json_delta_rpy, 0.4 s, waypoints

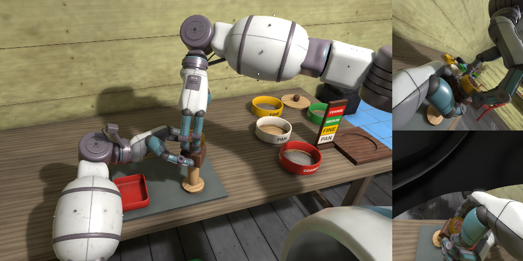R 623 308 200, 0 1 -100, -97 23 0, 49, tips 20 23 153, 30 91 155, 6 93 154. L 626 318 137, -31 -91 -26, -95 32 1, 52, tips 22 -22 153, 30 -94 155, 6 -94 154. Base. Camera 50 324 622, 82 -2 -58, -2 -100 1

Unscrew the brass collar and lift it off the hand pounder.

{"right": {"position": {"x": 0.1, "y": -0.2, "z": 3.3}, "rotation": {"roll": -0.3, "pitch": -0.2, "yaw": 2.1}, "grip": 0.29, "thumb": {"thumb_x": 3.8, "thumb_y": 31.2, "thumb_z": -7.1}, "index": {"index_x": -0.6, "index_y": -20.6, "index_z": -4.6}, "middle": {"middle_x": 0.6, "middle_y": -11.2, "middle_z": -2.6}}, "left": {"position": {"x": -0.2, "y": -0.1, "z": 0.2}, "rotation": {"roll": 0.1, "pitch": 0.0, "yaw": 0.0}, "grip": 0.31, "thumb": {"thumb_x": 1.9, "thumb_y": -32.6, "thumb_z": -8.0}, "index": {"index_x": 0.4, "index_y": 20.9, "index_z": -4.4}, "middle": {"middle_x": -0.1, "middle_y": 13.3, "middle_z": -3.6}}, "base": {"forward": 0.2, "left": -0.1, "turn_left": 0.0}}
